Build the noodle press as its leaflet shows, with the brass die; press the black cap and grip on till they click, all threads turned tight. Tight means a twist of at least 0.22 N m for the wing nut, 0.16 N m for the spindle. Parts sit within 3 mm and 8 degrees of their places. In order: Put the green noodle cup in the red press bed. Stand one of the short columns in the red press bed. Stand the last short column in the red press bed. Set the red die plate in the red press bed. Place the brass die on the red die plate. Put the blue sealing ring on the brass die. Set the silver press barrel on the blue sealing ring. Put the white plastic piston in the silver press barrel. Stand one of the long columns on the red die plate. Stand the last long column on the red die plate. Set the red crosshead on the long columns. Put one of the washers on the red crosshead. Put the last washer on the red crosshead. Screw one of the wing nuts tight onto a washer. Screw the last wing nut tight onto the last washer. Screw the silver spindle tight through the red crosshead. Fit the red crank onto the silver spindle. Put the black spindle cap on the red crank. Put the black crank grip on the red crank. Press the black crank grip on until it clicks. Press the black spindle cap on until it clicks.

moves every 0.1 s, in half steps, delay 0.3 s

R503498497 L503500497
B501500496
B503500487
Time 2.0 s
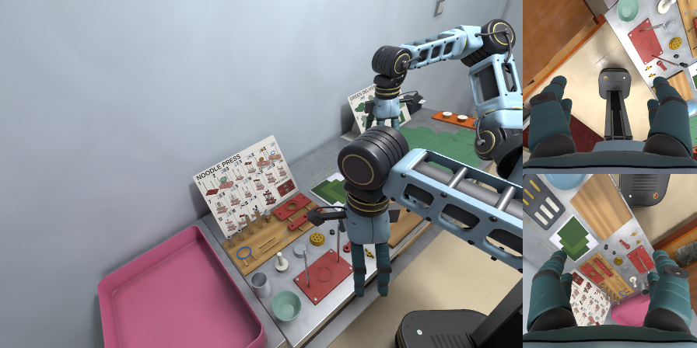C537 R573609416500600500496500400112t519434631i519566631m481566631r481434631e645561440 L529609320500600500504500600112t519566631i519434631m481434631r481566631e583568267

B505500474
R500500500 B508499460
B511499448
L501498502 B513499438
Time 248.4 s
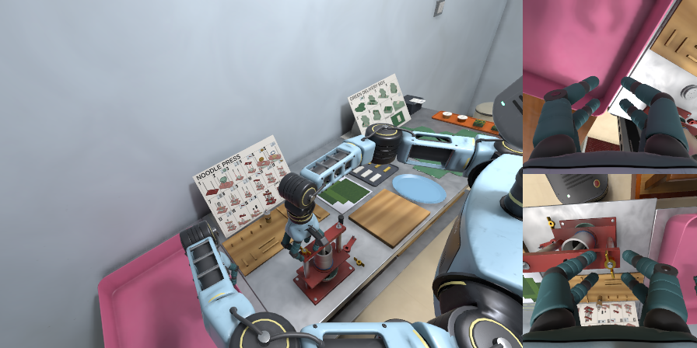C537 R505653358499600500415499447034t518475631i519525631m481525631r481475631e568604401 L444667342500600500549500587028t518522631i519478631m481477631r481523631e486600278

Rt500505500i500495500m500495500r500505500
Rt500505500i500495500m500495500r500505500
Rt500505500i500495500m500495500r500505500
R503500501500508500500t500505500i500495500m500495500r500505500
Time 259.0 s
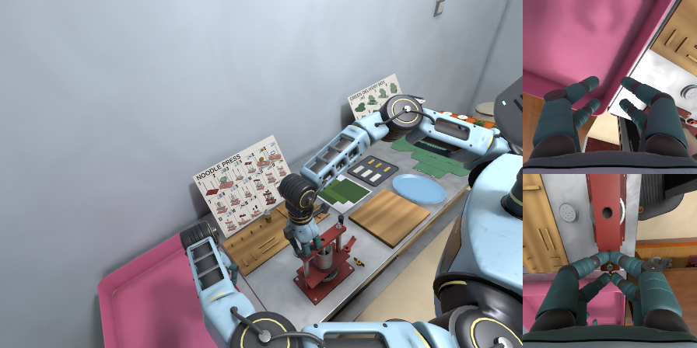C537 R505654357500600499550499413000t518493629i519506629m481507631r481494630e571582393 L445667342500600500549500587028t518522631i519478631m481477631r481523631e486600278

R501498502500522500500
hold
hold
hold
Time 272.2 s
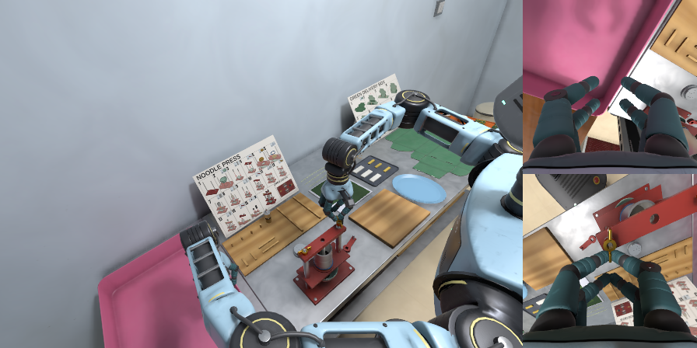C537 R532651385495600497402494482000t518493630i519507631m481505630r481495629e598596431 L444667342500600500549500587028t518522631i519478631m481477631r481523631e486600278

R504506500
R504514500500504500500
R511514500500526500500
R517508499500552500500e507492501
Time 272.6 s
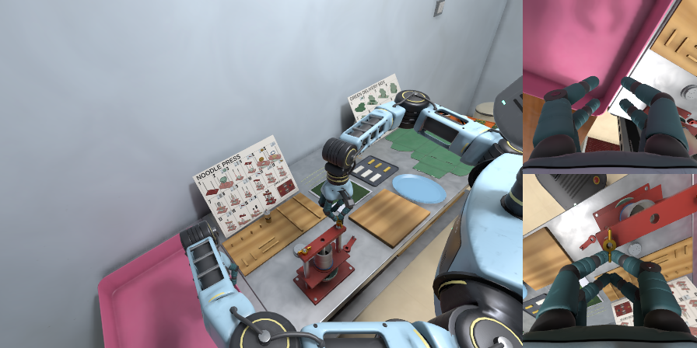C537 R532652385495600497402494482000t518493630i519507631m481505630r481495629e598597431 L444667342500600500549500587028t518522631i519478631m481477631r481523631e486600278

R525502498501574502500
R528502495500582500500
R527502493500584500500
R526502489500584500500
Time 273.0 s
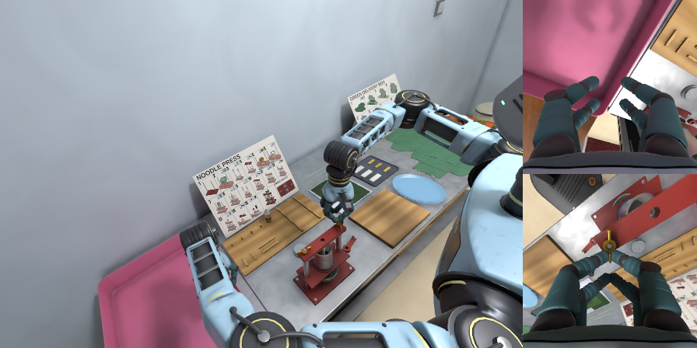C537 R534653385494600498400494505000t518493630i519507631m481505630r481495629e599596431 L444667342500600500549500587028t518522631i519478631m481477631r481523631e486600278

R525502487500584500500
R524500484500586500500
R520500481500586500500e492482490
R518502480499580498500
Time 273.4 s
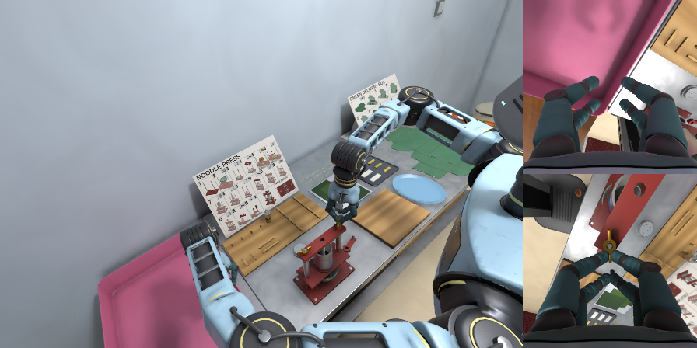C537 R538653384493600502414494551000t518493630i519507631m481505630r481495629e601594431 L444667342500600500549500587028t518522631i519478631m481477631r481523631e486600278

R513502484499556498500
R509502490500530500500
hold
hold
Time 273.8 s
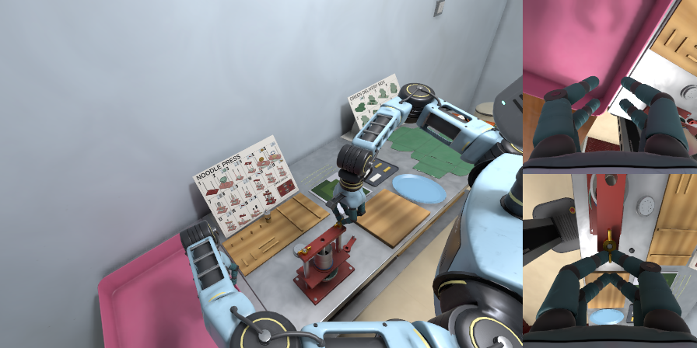C537 R540653381495600504445494583000t518493630i519507631m481505630r481495629e600591430 L445666342500600500549500587028t518522631i519478631m481477631r481523631e486600278

R504500498
Rt500516492i501470480
Rt500508497i501484492m500487494r500513494
Rt500501500i500501500m500499500r500499500
Rt500498500i500502500m500502500r500498500
Rt500496500i500504500m500504500r500496500
Rt500489500i500510499m500511500r500491500
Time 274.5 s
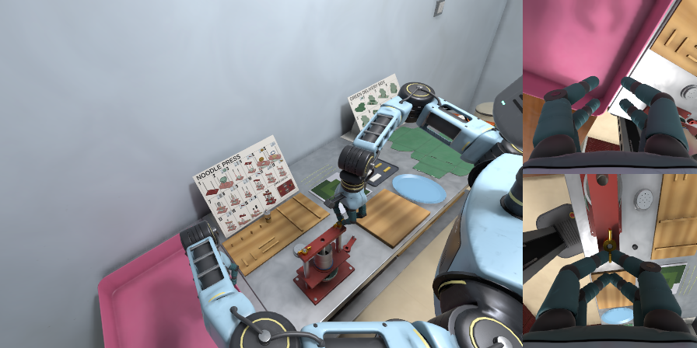C537 R540653381495600504450494586000t518493630i519508631m481506630r481495630e600591430 L444667342500600500549500587028t518522631i519478631m481477631r481523631e486600278

Rt500484501i500518499m500516501r500484501
Ri500514500m500514501
Ri500507500m500510500r500490501
Rr500495500
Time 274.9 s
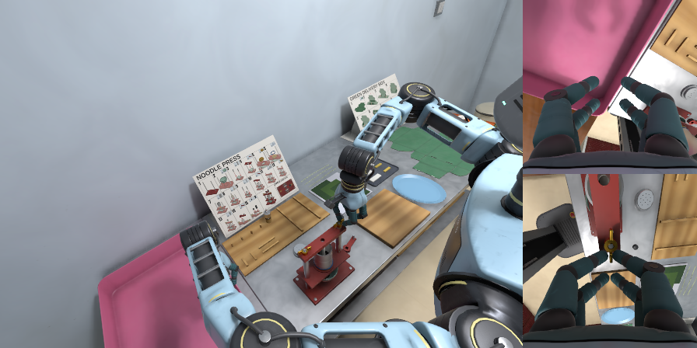C537 R541653381495600504449494586013t518486631i519515631m481512630r481488630e599591430 L444667342500600500549500587028t518522631i519478631m481477631r481523631e486600278

hold
R494498496499500498500m500501500
R482498488496500495500
R469496483495500493500
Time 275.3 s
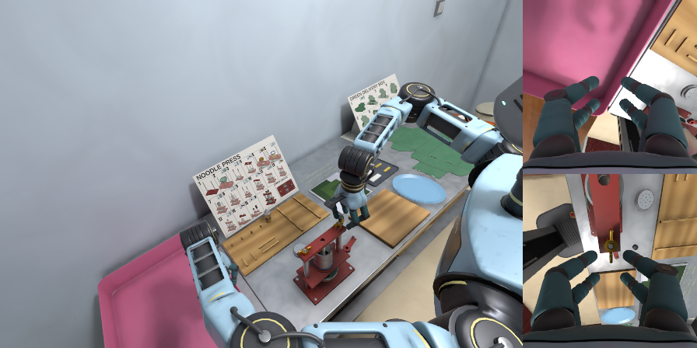C537 R541653381495600504449494586034t518476631i519525631m481524631r481476631e599591430 L444667342500600500549500587028t518522631i519478631m481477631r481523631e486600278

R463494479492500492500
R466494481
R482496488497498497500
Rt500506500i500495500m500495500r500505500
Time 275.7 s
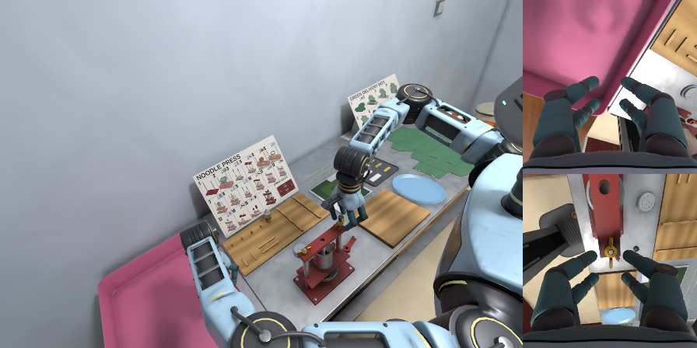C537 R537653379498600502449497586034t518475631i519525631m481525631r481475631e595592427 L445667342500600500549500587028t518522631i519478631m481477631r481523631e486600278

R502498499498496501500
Rt500506500i500495500r500505500
R503498501500496500500t500506500i500495500m500495500r500505500
Rt500506500i500495500m500495500r500505500
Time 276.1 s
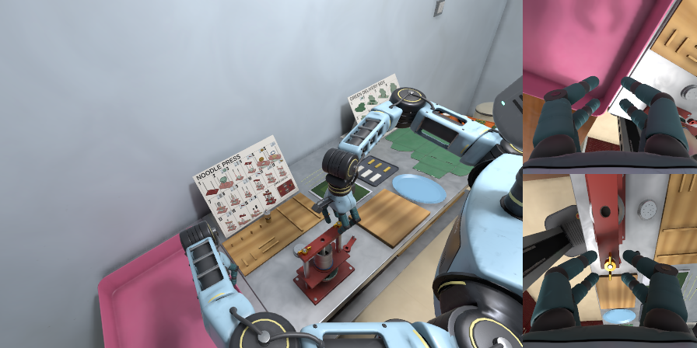C537 R533653377500600500448500586029t518478631i519523631m481523631r481477631e592592426 L444667342500600500549500587028t518522631i519478631m481477631r481523631e486600278

Rt500506500i500495500r500505500
Rt500506500i500495500m500495500r500505500
Rt500506500i500495500m500495500r500505500
Rt500506500i500495500r500505500
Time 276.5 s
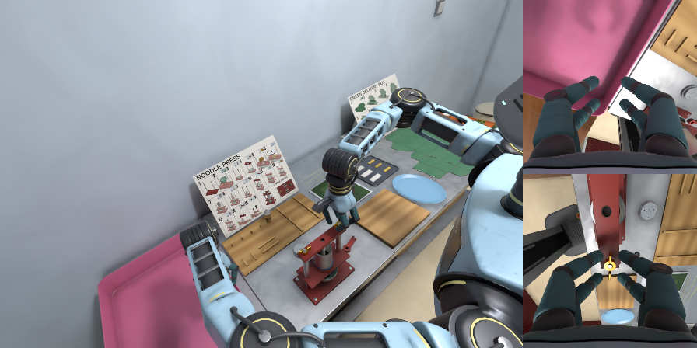C537 R533652377501600500447500585016t518486631i519517631m481517631r481483631e592592426 L444667342500600500549500587028t518522631i519478631m481477631r481523631e486600278

Rt500506500i500495500m500495500r500505500
Rt500501499i500495500m500495500r500505500
Ri500495500r500505500
R503500501500508500500i500499499m500495500r500505500
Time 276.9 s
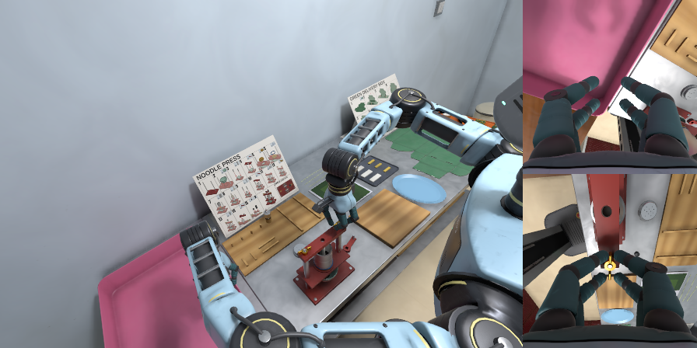C537 R534652377501600500446500584004t518492632i519512631m481513631r481489631e592592426 L444667342500600500549500587028t518522631i519478631m481477631r481523631e486600278

R503500501500548500500t500502500i500498499m500499500r500501500
R502500499501592502500t500515493i500479489m500481490r500521489
R503500501501626502500t500527483i500463473m500464473r500536472e502480495
R503500501501640502500t500534473i500455458m500456457r500544457
